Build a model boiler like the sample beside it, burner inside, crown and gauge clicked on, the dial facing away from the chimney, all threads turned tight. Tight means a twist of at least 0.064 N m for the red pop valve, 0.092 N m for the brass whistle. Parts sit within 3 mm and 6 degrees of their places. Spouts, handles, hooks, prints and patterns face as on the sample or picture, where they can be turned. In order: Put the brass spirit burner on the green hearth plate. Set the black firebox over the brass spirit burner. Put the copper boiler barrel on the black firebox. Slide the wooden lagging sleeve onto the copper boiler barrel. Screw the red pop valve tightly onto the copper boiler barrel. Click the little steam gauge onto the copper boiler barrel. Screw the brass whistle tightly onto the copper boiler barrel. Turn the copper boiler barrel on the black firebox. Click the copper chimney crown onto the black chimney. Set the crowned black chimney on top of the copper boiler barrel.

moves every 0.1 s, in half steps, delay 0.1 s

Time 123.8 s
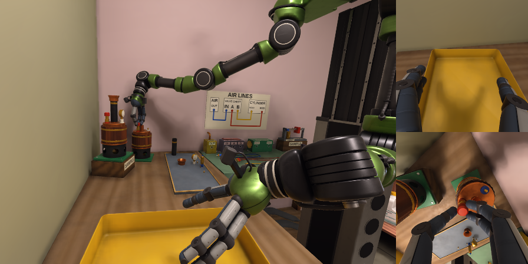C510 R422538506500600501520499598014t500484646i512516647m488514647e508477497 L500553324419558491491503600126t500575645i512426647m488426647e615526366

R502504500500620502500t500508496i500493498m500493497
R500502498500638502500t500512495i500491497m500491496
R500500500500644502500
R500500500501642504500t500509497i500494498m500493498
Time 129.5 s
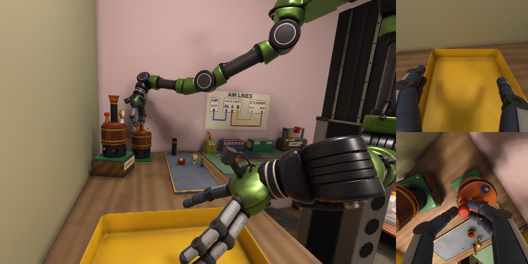C510 R421539506500600501537499593015t500485646i512518647m488517646e511483496 L500553324419558491491503600126t500575645i512426647m488426647e615526366

R500498500499644502500t500512495i500491497m500492497
R500496500499630504500t500507497i500495498m500495498
R501490498501588504500t500501500i500499500m500501500
R503484497501530504500t500498500i500502500m500503500
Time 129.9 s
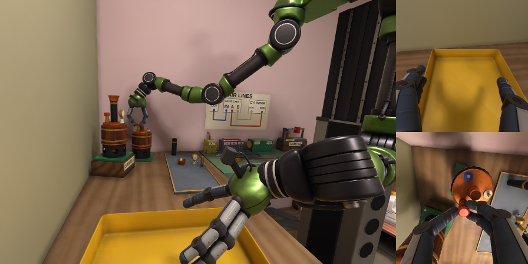C510 R421539506501600500592499538012t500486645i512516646m488514646e520496491 L500553324419558491491503600126t500575645i512426647m488426647e615526366

R503484497500460502500t500497500i500503500m500504500
R503486497500406500500t500496500i500504500m500505500
R503492497500374500500t500495500i500505500m500505500
R503496497500360500500t500504500i500495500m500497501
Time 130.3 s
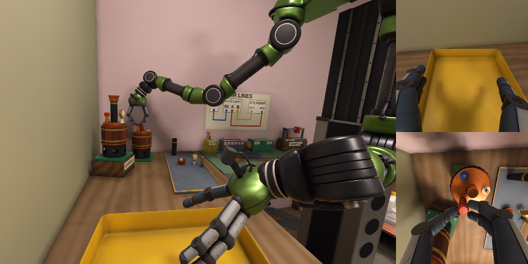C510 R421537506500600501590499543018t500483645i512519647m488518646e520496491 L500552324419557491491503600126t500575645i512426647m488426647e615526366

R503496497498358500500t500505500i500494500m500497501
R503498497498370500500t500505500i500494500
R503504497498412500500i500494500m500495500
R504510499498470500500t500502499i500498499m500498499
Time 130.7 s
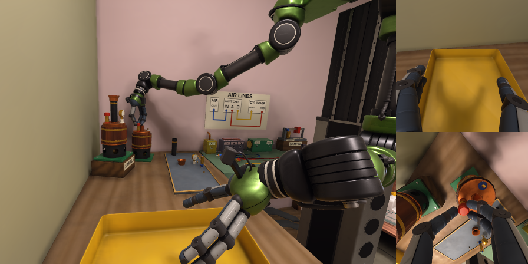C510 R421538506500600501532499595014t500485646i512516647m488517647e510481496 L500553324419558491491503600126t500575645i512426647m488426647e615526366

R504510499498538500500t500506498i500495498m500495498
R502506500500590500500t500511496i500493497m500492497
R501504498500624502500t500512495i500492497m500491497
R501502498500640502500
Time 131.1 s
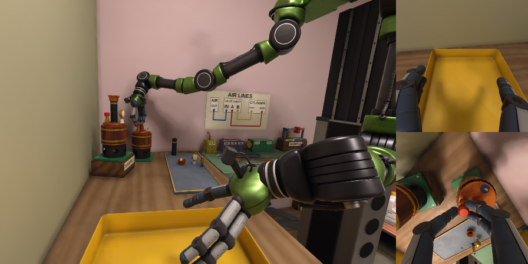C510 R421538506500600501535499594012t500486645i512514646m488515646e510481496 L501552324419557491491503600126t500575645i512426647m488426647e615526366

R502504500499644502500
R502502500499634504500t500507497i500494498m500494498
R504496499499594504500t500502499i500498499m500498499
R503490497499540504500t500499500i500501500m500501500
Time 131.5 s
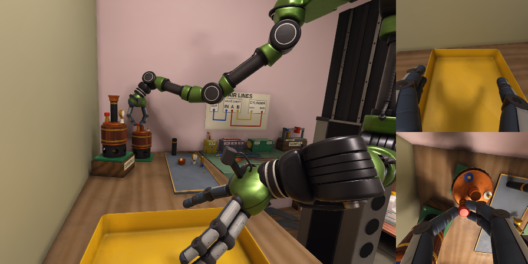C510 R421539506501600501591499541011t500487645i512514646m488515646e519495491 L500553324419558491491503600126t500575645i512426647m488426647e615526366

R503490495500470502500t500498500i500503500m500503500
R503490495500412500500t500497500i500504500m500504500
R503490495500378500500t500495500i500505500m500505500
R503492497498362500500t500499500i500501500m500496500
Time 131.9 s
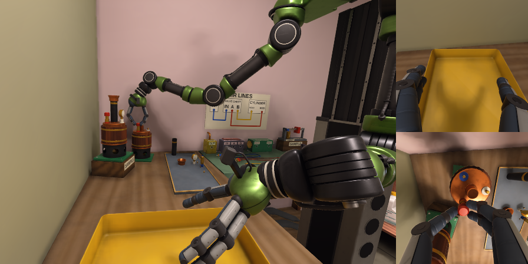C510 R421538506501600501591499542017t500483645i512517646m488517646e520496491 L500553324419558491491503600126t500575645i512426647m488426647e615526366

R503494497499358502500t500499500m500496500
R503496497499368502500t500499500i500501500
R503504497498408500500i500501500m500496500
R504510499t500502500i500498500m500499500
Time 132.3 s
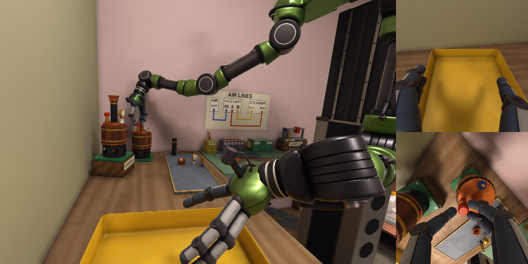C510 R422538505500600501533499594019t500481645i512519646m488516646e510482496 L500552324419557491491503600126t500575645i512426647m488426647e615526366

R504510501t500507498i500494499m500496499
Rt500512496i500491497m500493497
Ri500492497m500493497
Ri500494498m500494498
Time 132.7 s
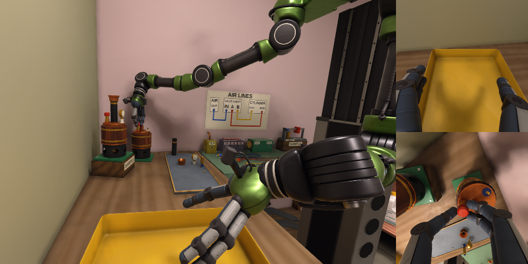C510 R422539506500600501513499599013t500485644i512516646m488514646e506474498 L500552324419557491491503600126t500575645i512426647m488426647e615526366

Rt500505498i500496499m500496499
hold
R502498500500528502500
R501498498500570502500
R501498496500610500500
R501496496498630500500t500507498m500495498
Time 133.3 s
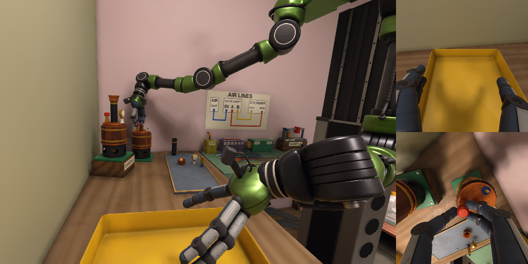C510 R421539506500600501527499596012t500485644i512515646m488513646e509479497 L500553324419558491491503600126t500575645i512426647m488426647e615526366

R501496498498640500500i500494498m500494498
R500498498499642502500t500509497i500493498m500493498
R500494498499618504500t500504498i500497499m500497499
R502488500499574506500t500500499i500501500m500501500
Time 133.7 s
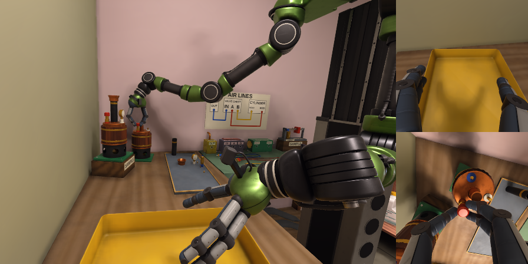C510 R421539506502600500587498550012t500485644i512515646m488513645e519494492 L500552324419558491491503600126t500575645i512426647m488426647e615526366

R504484499501508504500t500498500i500502500m500502500
R501484498502442501500t500497500i500503500m500503500
R501488498502394501500m500503500
R503494497500368500500t500498500i500502500
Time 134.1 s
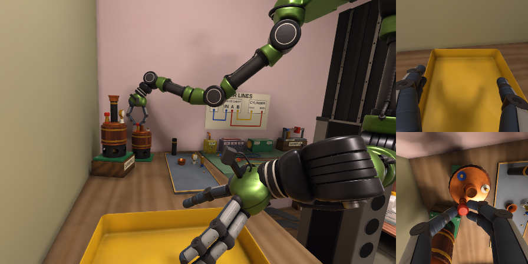C510 R421538506500600500595500533016t500483644i512517646m488515646e521497490 L500553324419558491491503600126t500575645i512426647m488426647e615526366

R503496497498360500500t500502502i500497501m500497501
R505496497498358500500m500497501
R505498497499382502500t500502501m500496500
R504506499499426502500t500505500i500495500m500501500
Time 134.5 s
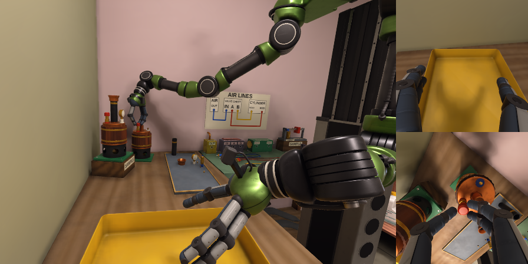C510 R421538506500600501544499590016t500483646i512517647m488515647e512484496 L500552324419557491491503600126t500575645i512426647m488426647e615526366

R502510500498490500500t500506500i500499500m500501500
R502508500500556500500t500502499i500498499m500498499
R502504500500604500500t500505497i500495498m500493498
R502504500500630500500t500509495i500491496m500489496
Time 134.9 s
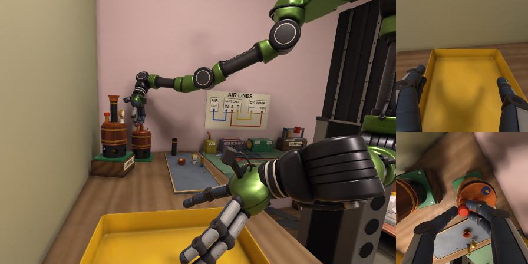C510 R421538506500600500525500597013t500485646i512515647m488516647e509479497 L501553324419557491491503600126t500575645i512426647m488426647e615526366

R502502500498640500500t500511495i500491497m500489497
R502502500499644502500m500491497
R502498500499624504500t500506498i500496499m500495499
R501492498499580504500t500501500i500501500m500501500
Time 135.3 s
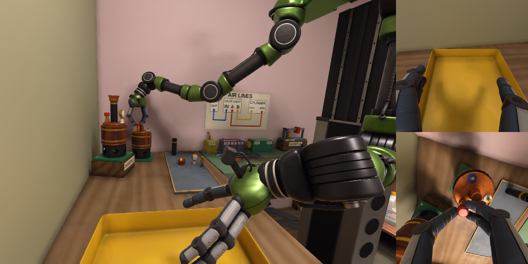C510 R421539506501600500585499552011t500485645i512513646m488513646e518494492 L500552324419558491491503600126t500575645i512426647m488426647e615526366

R503488497499518504500t500499500i500502500m500502500
R501488498500450502500t500497500i500503500m500503500
R501488498502400501500t500496500i500504500m500504500
R503490497500372502500t500496500i500504500m500504500
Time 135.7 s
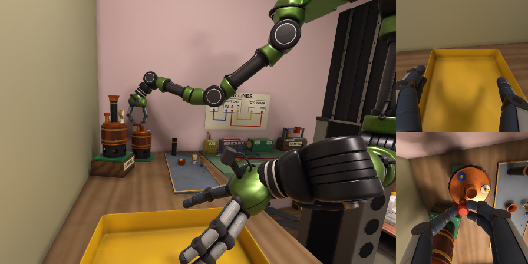C510 R421538506500600500595500532015t500483645i512516646m488516646e521497490 L500553324419558491491503600126t500575645i512426647m488426647e615526366

R505494497500360500500t500504500i500496500m500495500
R505496497498358500500t500505500i500496500m500495500
R503498497498378500500
R504506499498422500500t500499500i500495500m500499500
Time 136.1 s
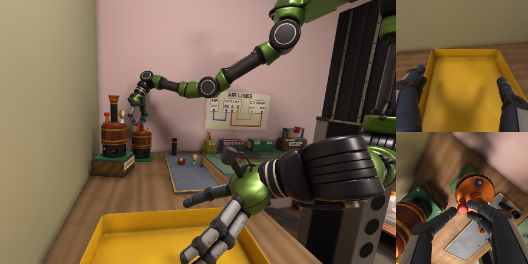C510 R422538506500600501546499589015t500483645i512516647m488515647e512485496 L501552324419557491491503600126t500575645i512426647m488426647e615526366

R502510500499484502500t500504499i500497499m500497499
R502510500500550502500t500508497i500494498m500493498
R501504498500598500500t500513495i500493497m500490497
R501502498498628500500
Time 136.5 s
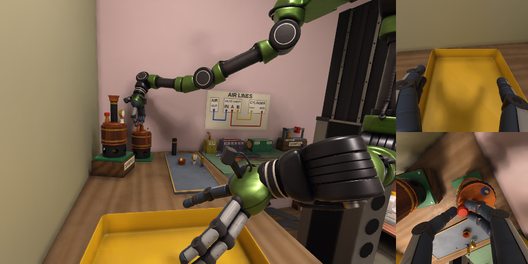C510 R421539506499600500524500597012t500484645i512513646m488514647e509479497 L500553324419557491491503600126t500575645i512426647m488426647e615526366

R500502498498640500500
R500502500499644502500m500491497
R502500500499628504500t500507498i500496499m500494498
R502492500499586504500t500501500i500499500m500499500
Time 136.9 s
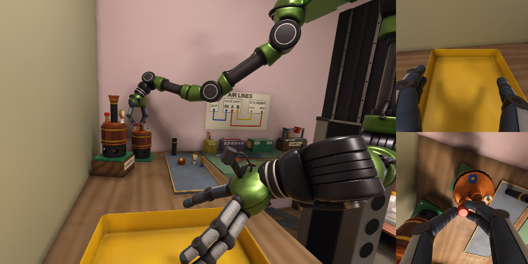C510 R421539506501600500584499554011t500485645i512513646m488514646e518493492 L501552324419558491491503600126t500575645i512426647m488426647e615526366

R503488497499526504500t500499500i500501500m500501500
R501488498500456502500t500498500i500503500m500503500
R501490496502402501500t500497500i500504500m500504500
R503490495500372502500t500495500i500505500m500506500
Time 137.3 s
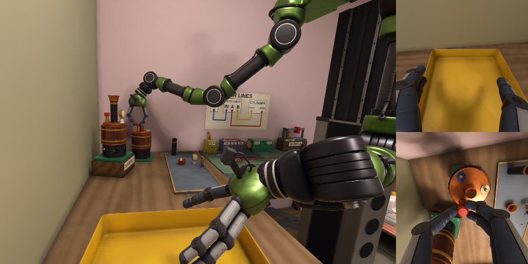C510 R421538506500600500595500530015t500483646i512515646m488515647e521497490 L500553324419558491491503600126t500575645i512426647m488426647e615526366

R505492495500362500500i500505500
R505494497498358500500
R505494497498374500500
R505494497497418503500
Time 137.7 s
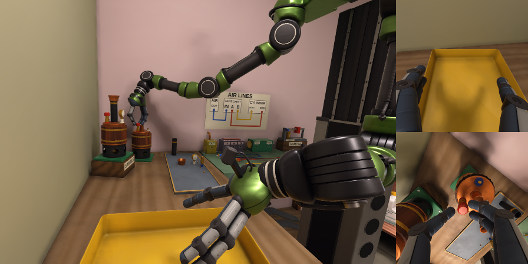C510 R422537506500600501547499588025t500478646i512520646m488521647e513485495 L501552324419557491491503600126t500575645i512426647m488426647e615526366

R505494497499460502500
hold
hold
hold
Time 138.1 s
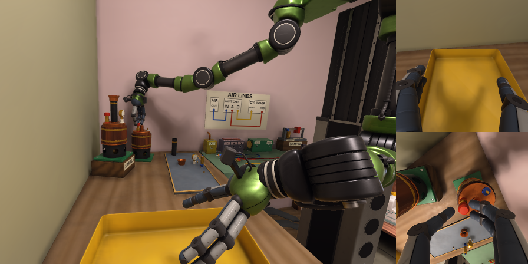C510 R422537505499600500513500599026t500478646i512521646m488521647e508476497 L500553324419558491491503600126t500575645i512426647m488426647e615526366

R502498501500500498500
R500498502t500504500i500496500m500495500
R500498502t500505500m500494500
R502500501t500505500i500495500
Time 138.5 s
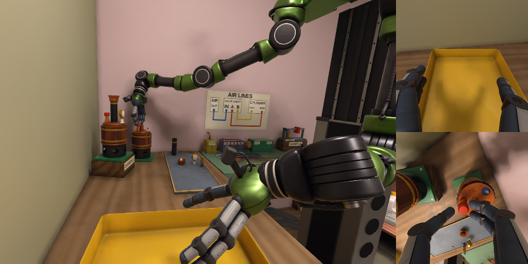C510 R422537506500600500513500599025t500478646i512520646m488521647e507475498 L500552324419558491491503600126t500575645i512426647m488426647e615526366

R504502499t500505500i500495500m500494500
R504502499500508500500t500505500i500495500m500494500
R504504499502542500500t500501500i500495500m500494500
R503504497502584500500i500495500m500499499
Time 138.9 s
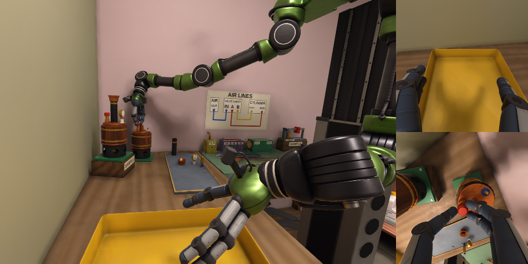C510 R421537506500600500515500599013t500484646i512514647m488515648e507476498 L500552324419557491491503600126t500575645i512426647m488426647e615526366

R503506497500616500500t500505498i500498499m500495498
R503504495500634500500t500511496i500497499m500493497
R503504495500640502500t500515494i500495498m500489496
R501502498500640502500t500512495i500496498m500491496
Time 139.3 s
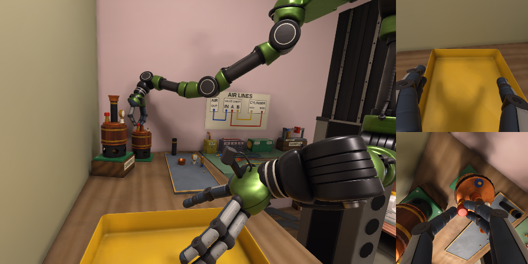C510 R421538506501600501564499577012t500484646i512512646m488514647e515489494 L500552324419558491491503600126t500575645i512426647m488426647e615526366

R501498498499606504500t500504499i500498500m500496499
R503492497t500498501i500502501m500499500
R503490495500488502500t500496501i500504501m500500499
R503490493500426500500t500495500i500506500m500501499
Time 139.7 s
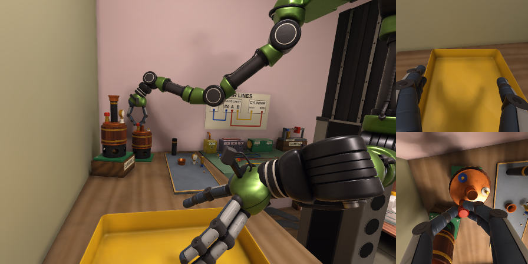C510 R421538507500600500597500522013t500484646i512511646m488516648e521497490 L500553324419558491491503600126t500575645i512426647m488426647e615526366

R503490493500384500500t500495500i500506500m500503500
R503492495498366500500t500495500i500508500m500506500
R505494497499360502500t500498500i500507500
R505496497499362502500i500504500m500503499
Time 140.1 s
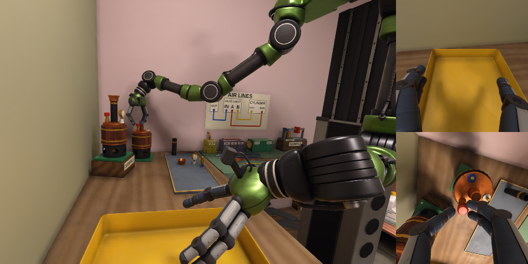C510 R421537506501600501572498569022t500479646i512517646m488518647e516491493 L500552324419557491491503600126t500575645i512426647m488426647e615526366

R505496497496394501500
R505494497498438500500
hold
hold
